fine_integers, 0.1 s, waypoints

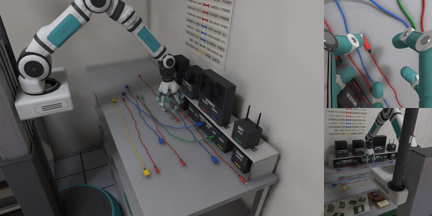R 639 -52 98, 8 -8 -99, -21 97 -10, 71, tips 0 -44 147, 42 -13 147, 26 35 147, -26 35 146, -42 -13 147. Base. Camera 175 -1009 755, 33 78 -53, 92 -40 0
63929,-5199,9798,-3277,30524,-1385,7147,0,-4387,14669,4169,-1340,14672,2570,3529,14655,-2578,3524,14638,-4158,-1340,14680,0,0,0

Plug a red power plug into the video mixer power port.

65860,-4308,8528,-2147,30874,-1045,7146,0,-4395,14667,4052,-1332,14664,2576,3534,14649,-2502,3461,14629,-4220,-1342,14673,9,45,-2
